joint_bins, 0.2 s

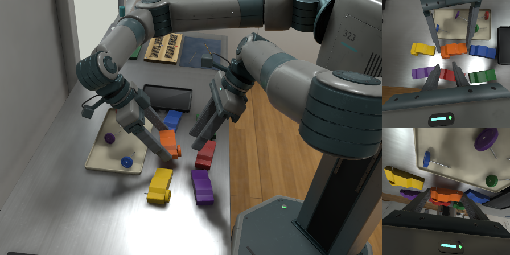R joints 76 41 -79 89 114 -102 76, 524 -212 858, -54 25 -80, -42 -91 0, 99. L joints 101 -1 -101 119 -111 77 -81, 470 -148 897, 37 -18 -91, -42 -91 1, 39. Torso joints 630. Camera 893 416 1491, -46 -64 -62, -85 53 8

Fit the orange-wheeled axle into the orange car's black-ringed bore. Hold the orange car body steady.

125 127 127 127 126 130 126 173 133 129 133 134 134 131 131 79 128
